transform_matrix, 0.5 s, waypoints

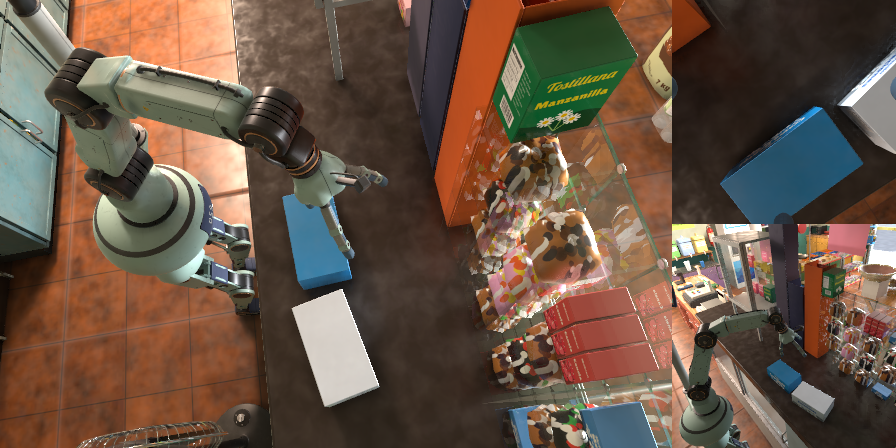R 508 -282 1334, 31 -21 -93, -87 -47 -19, 142, tips 0 -85 146, 73 42 146, -73 42 146. Camera 516 -620 2121, -3 37 -93, 98 -15 -10
matrix: 0.392 -0.866 0.312 0.508 -0.860 -0.465 -0.210 -0.282 0.327 -0.186 -0.927 1.334; gripper: 0.142; thumb: 0.000 -0.085 0.146; index: 0.073 0.042 0.146; middle: -0.073 0.042 0.146

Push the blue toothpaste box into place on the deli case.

done
